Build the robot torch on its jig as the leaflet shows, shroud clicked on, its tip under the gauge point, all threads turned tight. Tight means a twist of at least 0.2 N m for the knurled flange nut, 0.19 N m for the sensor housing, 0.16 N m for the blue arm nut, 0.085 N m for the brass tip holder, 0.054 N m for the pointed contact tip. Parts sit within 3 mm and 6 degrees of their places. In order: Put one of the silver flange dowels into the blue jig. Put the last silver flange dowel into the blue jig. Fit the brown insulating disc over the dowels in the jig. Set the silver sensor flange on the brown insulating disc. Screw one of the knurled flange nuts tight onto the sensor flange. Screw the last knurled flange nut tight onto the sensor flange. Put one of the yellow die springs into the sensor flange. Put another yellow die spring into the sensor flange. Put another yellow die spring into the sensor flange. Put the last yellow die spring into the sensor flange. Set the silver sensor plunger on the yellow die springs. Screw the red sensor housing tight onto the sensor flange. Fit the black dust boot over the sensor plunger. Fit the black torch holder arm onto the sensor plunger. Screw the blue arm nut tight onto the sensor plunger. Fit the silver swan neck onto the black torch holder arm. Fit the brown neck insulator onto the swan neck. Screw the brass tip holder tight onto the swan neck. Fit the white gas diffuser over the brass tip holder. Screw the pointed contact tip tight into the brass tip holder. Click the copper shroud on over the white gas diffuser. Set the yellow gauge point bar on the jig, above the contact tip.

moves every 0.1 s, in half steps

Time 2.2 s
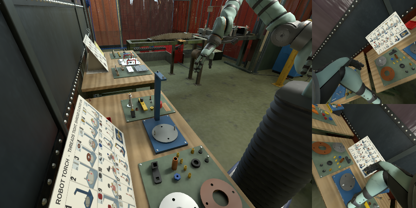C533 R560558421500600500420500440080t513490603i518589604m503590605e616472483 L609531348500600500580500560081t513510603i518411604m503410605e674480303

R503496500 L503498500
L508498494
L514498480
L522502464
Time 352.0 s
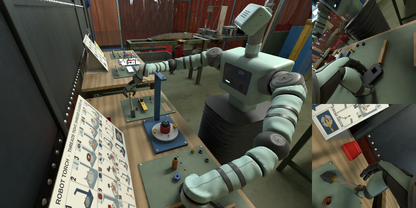C533 R459618459491597524406500465030t513518604i520560605m505561605e530585516 L540652325500600501476501403036t513485604i520437605m506436605e596589330

Lt500496500i500505500m500505500
Lt500496500i500505500m500505500
Lt500496500i500505500m500505500
Lt500501500i501500500m500505500
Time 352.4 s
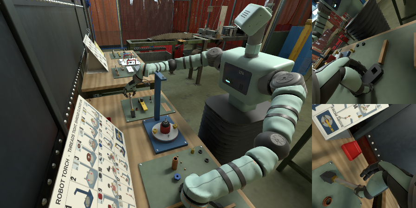C533 R459618459491597524406500465030t513518604i520560605m505561605e530585516 L540652325500600501476501403028t513482605i520441606m506442605e596589330

Lt500494499i500503499m500502499
Lt501482495i499508498m500506497
L503498503t503471490i498513496m499511495
L503496503t503471489i498514496m499513495
L505492504t503471490i498515496m499514495
L503486503
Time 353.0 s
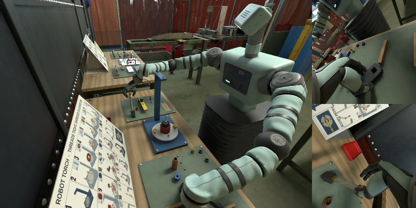C533 R459618459491597524406500465030t513518604i520560605m505561605e530585516 L540652326500600500476501403025t513479604i520442605m505442605e596589330

L503482503
L502472507500498500500t503472489
L501458511500492500500
L498454522500482500500
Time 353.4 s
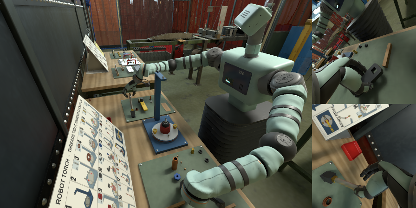C533 R459618459491597524406500465030t513518604i520560605m505561605e530585516 L540647326501600500478500403025t513480604i519442605m505442605e599586327

L493458533500472500500
L491460542502466501500
L490462544502464501500
L490464544502464501500
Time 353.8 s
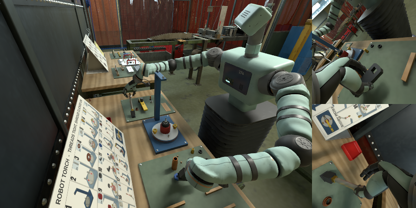C533 R459618459491597524406500465030t513518604i520560605m505561605e530585516 L538638334500600500503500400025t513479604i519442605m505442605e606583322

L490464544502464501500
L490466544502462501500
L490466544502462501500
L489470545502464501500
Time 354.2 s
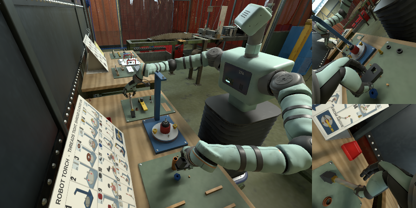C533 R459618459492597524406500465030t513518604i520560605m505561605e530585516 L535631344500600500531500405025t513479604i519442605m505442605e612581318

L489474545500464500500
L490476544500464500500
L490478544502464501500
L490478544502464501500
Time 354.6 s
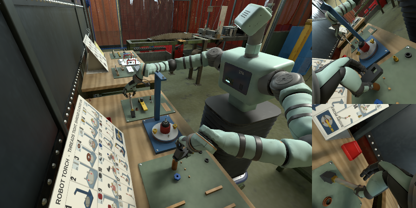C533 R459618459492597524406500465030t513518604i520560605m505561605e530585515 L532627354500600500556499417025t513479604i519442605m505442605e614578317

L490478544502464501500
L490480546502464501500
L489478545500464500500
L490478544500464500500
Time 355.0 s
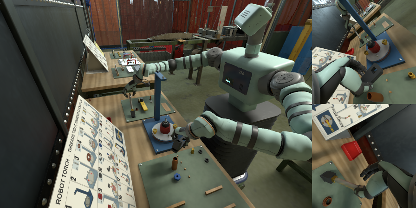C533 R459618459491597524406500465030t513518604i520560605m505561605e530585515 L530623363500600500577500436025t513479604i519442605m505442605e613574317

L492480545500464500500
L492480545500464500500
L490478544502464501500
L490478544502464501500
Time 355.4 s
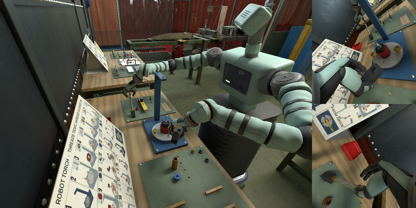C533 R459618459491597524406500465030t513518604i520560605m505561605e530585515 L527619373500600500591500460025t513479604i519442605m505442605e607572319

L490480546500464500500
L490484544500462500500
L490488544500462500500
L492492545500464500500
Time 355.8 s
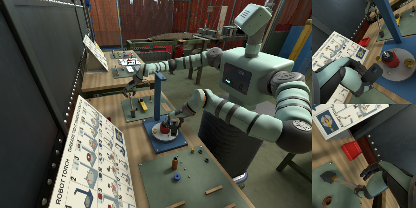C533 R459618459491597524406500465030t513518604i520560605m505561605e530585515 L524616382501600500599499487025t513479604i519442605m505442605e598571324

L490492544499464502500
L490494544499464502500
L490496544500464500500
L491496542500466500500
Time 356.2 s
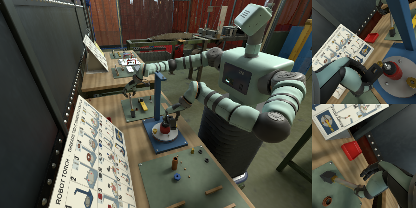C533 R459618460491597524406500465030t513518604i520560605m505561605e530585515 L521616392500600500599500515025t513479604i519442605m505442605e587570333

L492496538500468500500
L494502529500476500500
L499514517500486500500
L501514508500494500500
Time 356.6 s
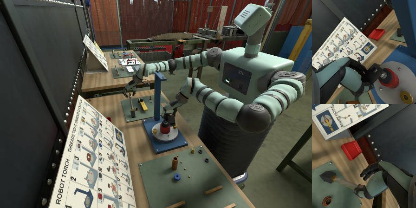C533 R459618460492597524406500465030t513518604i520560605m505561605e530585516 L520618399501600500595499533025t513479604i519442605m505442605e580570341

L502506501
hold
hold
Lt502473490i499516495
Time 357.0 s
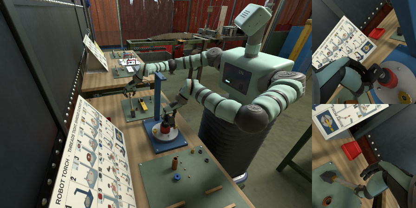C533 R459618460491597524406500465030t513518604i520560605m505561605e530585516 L520619399501600500594499533025t513479604i519442605m505442605e579570342

hold
hold
hold
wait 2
L504496498
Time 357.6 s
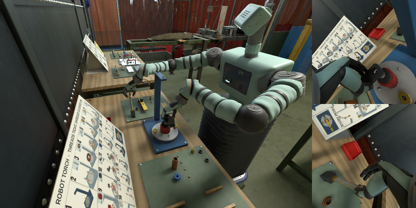C533 R459618460492597524406500465030t513518604i520560605m505561605e530585516 L520619399501600500594499533025t512479604i520442605m505442605e579570342

hold
hold
hold
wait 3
L500496500500496503500
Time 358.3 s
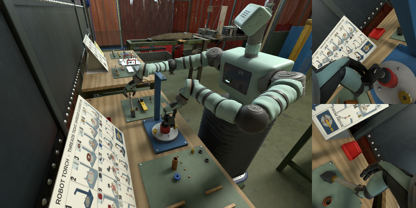C533 R459618460492597524406500465030t513518604i520560605m505561605e530585516 L520619399501600500594499533025t512479604i520442605m505442605e579570341

L498500499500494503500
L498504499502494501500
L499510502502494501500
L502516501
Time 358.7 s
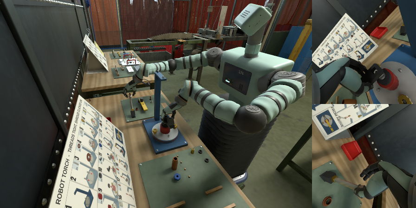C533 R459618460491597524406500465030t513518604i520560605m505561605e530585516 L519621399499600501593500538025t512479604i520442605m505442605e579572342

L503518500
L503512500
hold
hold
Lt504473490m499514494
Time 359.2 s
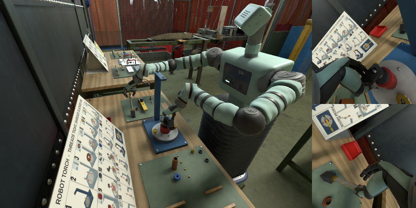C533 R459618460492597524406500465030t513518604i520560605m505561605e530585516 L519624399499600501593500538025t512479604i520442605m505442605e579574343

hold
hold
hold
hold
hold
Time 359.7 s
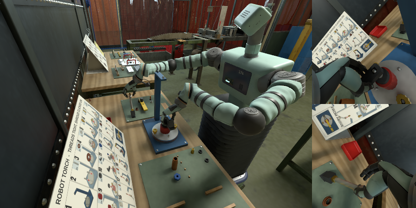C533 R459618460492597524406500465030t513518604i520560605m505561605e530585516 L519624399499600501593500538025t513479604i520442605m505442605e579574343

L503496500500502500500
L501498498500504500500
L501502498501504498500
L503504500
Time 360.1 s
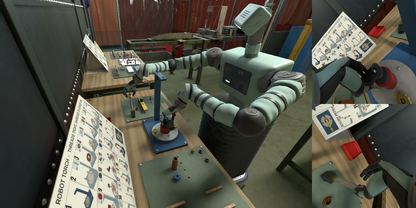C533 R459618460491597524406500465030t513518604i520560605m505561605e530585516 L519625399500600501593500536025t513479604i520442605m505442605e579574342

L503506500
L503508500
L503508500
L504506501
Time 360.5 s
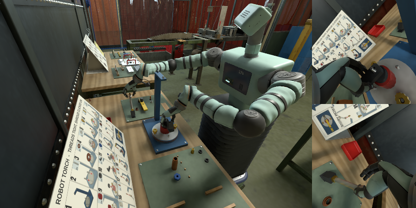C533 R459618460491597524406500465030t513518604i520560605m505561605e530585516 L519627398500600501593499536025t513479604i520442605m505442605e580576342

L503504500
hold
hold
hold
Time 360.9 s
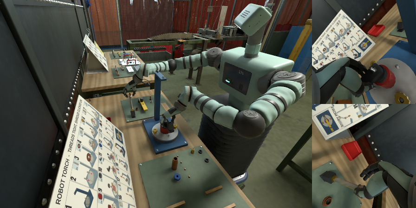C533 R459618460491597524406500465030t513518604i520560605m505561605e530585516 L519628398500600501593499536025t513479604i520442605m505442605e580576342

hold
hold
R504506501497498500500 Lt501485496i498508498m500507497
R503518503496498499500 L503494500t501500500i500501500m500501500
R502528504496498499500 Lt500501500i500499500m500499500
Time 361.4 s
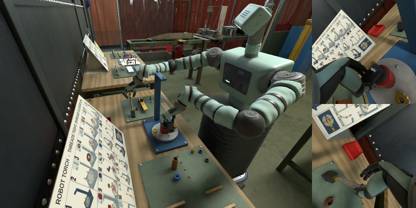C533 R459621460492597522407500465030t513518604i520560605m505561605e531586516 L519628398500600501593499536027t513481605i520441606m505442605e580576342

R503534503 Lt500501500i501498500m500498500
R503530503 Lt500501500i500498500m500498500
R503522500 L503492500t500502500i500497500m500497500
R503510500 L503478500t500507500i500494500m500493500
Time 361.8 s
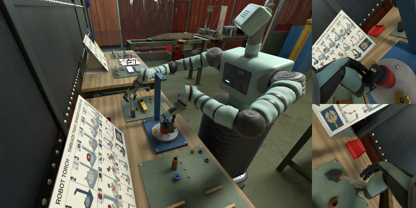C533 R459628460492597521407500464030t513518604i520560605m505561605e532589517 L519627398500600501593500536031t513483605i520439606m505440605e580576342

L503462500t500505500i500495500m500495500
L503440500i500497500
L505426491
L510442456
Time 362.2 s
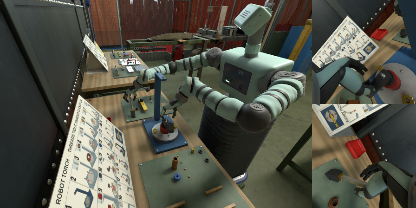C533 R459628460492597521407500464030t513518604i520560605m505561605e532589517 L519614396500600501593500536041t513488605i520434606m505435605e580569341

L516466417t500499500
L517484397
L518494390
L519500392497502500500
